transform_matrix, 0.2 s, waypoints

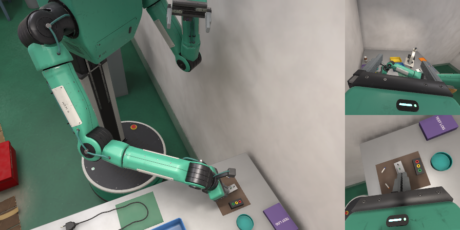R 744 -155 38, 39 43 -81, 73 -68 -1, 3. L 451 13 542, 51 -85 -15, -85 -52 9, 110. Camera 819 -626 969, -36 54 -76, 83 56 0
right matrix: 0.555 0.733 0.393 0.744 0.591 -0.680 0.433 -0.155 0.585 -0.008 -0.811 0.038; gripper: 0.003
left matrix: 0.153 -0.849 0.505 0.451 -0.087 -0.521 -0.849 0.013 0.984 0.086 -0.153 0.542; gripper: 0.110

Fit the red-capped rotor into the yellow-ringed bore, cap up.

right matrix: 0.555 0.733 0.393 0.745 0.591 -0.680 0.433 -0.155 0.585 -0.008 -0.811 0.045; gripper: 0.000
left matrix: 0.152 -0.849 0.505 0.451 -0.086 -0.521 -0.849 0.013 0.985 0.085 -0.152 0.542
